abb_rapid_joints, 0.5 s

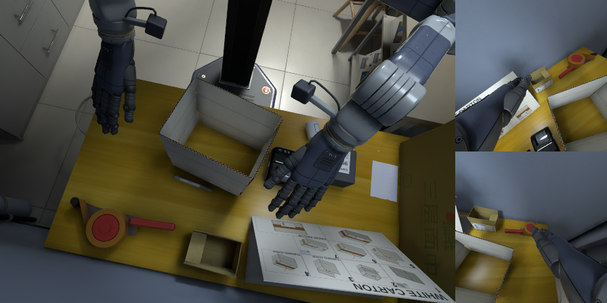R joints 44 97 -66 94 79 -96 79, 516 -160 1104, -12 31 -94, 89 -39 -25, 29, tips 55 104 74, 27 143 96, 4 153 102, -18 144 98, -40 123 85. L joints 38 105 -81 68 100 -78 32, 593 161 1103, -26 -21 -94, -96 10 25, 29, tips 56 -104 74, 27 -144 97, 5 -153 102, -18 -145 98, -40 -123 85. Torso joints 562. Base. Camera 769 33 1645, -30 1 -95, -20 98 7
T_ROB_R: MoveAbsJ [43.7,97.2,-66.3,94.4,79.3,-95.9,78.6], vmax, fine, tool0;
T_ROB_R: g_MoveTo 29.4;
T_ROB_R: Set_thumb [55.2,104.0,74.1];
T_ROB_R: Set_index [26.8,143.3,96.4];
T_ROB_R: Set_middle [4.4,153.4,101.7];
T_ROB_R: Set_ring [-17.7,144.5,97.8];
T_ROB_R: Set_little [-39.8,122.7,85.2];
T_ROB_L: MoveAbsJ [37.6,104.7,-80.6,67.6,99.8,-78.2,32.4], vmax, fine, tool0;
T_ROB_L: g_MoveTo 29.4;
T_ROB_L: Set_thumb [55.5,-103.9,74.0];
T_ROB_L: Set_index [26.8,-143.5,96.6];
T_ROB_L: Set_middle [4.6,-153.0,101.8];
T_ROB_L: Set_ring [-17.9,-144.7,97.8];
T_ROB_L: Set_little [-39.8,-122.8,85.2];
Set_torso [561.8];
Set_base [0.0,0.0,0.0];

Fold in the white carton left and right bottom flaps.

T_ROB_R: MoveAbsJ [41.8,97.8,-69.1,100.1,72.0,-89.6,68.7], vmax, fine, tool0;
T_ROB_R: Set_thumb [55.0,104.1,74.0];
T_ROB_R: Set_ring [-17.8,144.5,97.9];
T_ROB_R: Set_little [-39.6,122.0,85.7];
T_ROB_L: MoveAbsJ [41.0,102.3,-78.7,78.6,94.8,-68.6,22.2], vmax, fine, tool0;
T_ROB_L: g_MoveTo 29.0;
T_ROB_L: Set_thumb [55.2,-103.9,74.3];
T_ROB_L: Set_middle [4.7,-153.1,101.8];
T_ROB_L: Set_ring [-18.0,-144.5,98.1];
T_ROB_L: Set_little [-39.8,-123.3,85.0];
Set_base [0.0,-0.2,0.0];
